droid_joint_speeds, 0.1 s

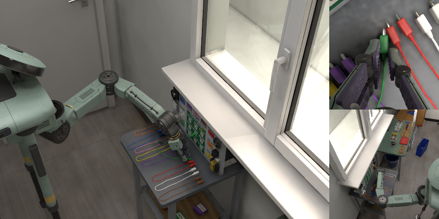R joints -26 93 95 104 -79 -69 -41, 738 -270 789, 26 -22 -94, -64 -77 0, 11. Torso joints 617. Base. Camera -63 -1390 2361, 39 63 -68, 84 -54 -1

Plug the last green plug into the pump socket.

[-0.22, 0.35, -0.35, 0.31, -0.26, -0.28, -0.64, 1.00, -0.039, 0.000, 0.000, 0.00]
